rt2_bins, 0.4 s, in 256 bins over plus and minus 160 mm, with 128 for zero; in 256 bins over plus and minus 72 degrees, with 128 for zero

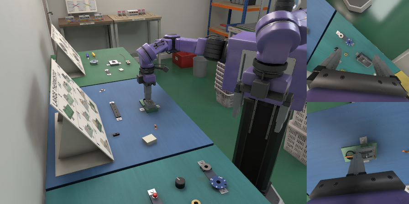R 338 -439 904, 0 0 -100, 50 87 0, 0. L 540 101 1099, 0 0 -100, 0 100 0, 94. Camera 1083 216 1426, -67 -56 -49, -63 77 -2

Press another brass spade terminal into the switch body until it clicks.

0 128 129 126 128 128 128 255 128 128 128 128 128 128 0
